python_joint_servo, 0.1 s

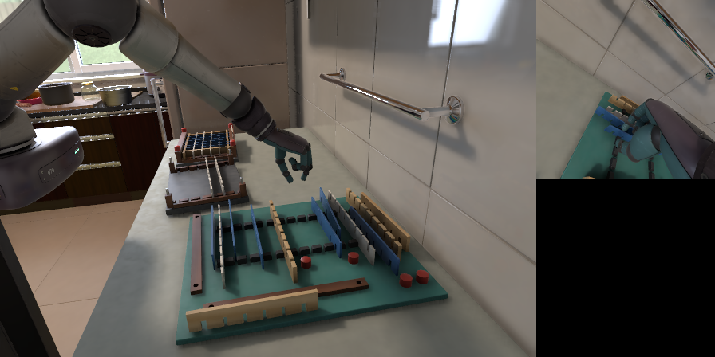R joints 32 72 61 99 55 -50 -86, 638 84 113, 9 0 -100, 99 -10 9, 8, tips 15 31 125, 15 63 125, 7 44 74, -10 41 66, -21 39 60. Torso joints 740. Base. Camera 490 -651 437, 10 91 -40, 99 -13 -6
arm.servo_j([0.558, 1.249, 1.066, 1.726, 0.965, -0.880, -1.500])
arm.gripper.move(0.008)
arm.move_thumb(0.015, 0.031, 0.125)
arm.move_index(0.015, 0.063, 0.125)
arm.move_middle(0.007, 0.044, 0.074)
arm.move_ring(-0.010, 0.041, 0.066)
arm.move_little(-0.021, 0.039, 0.060)
torso.move(0.740)
base.move(0.000, 0.000, 0.000)

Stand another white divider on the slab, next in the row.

arm.servo_j([0.602, 1.278, 1.039, 1.558, 1.048, -0.753, -1.687])
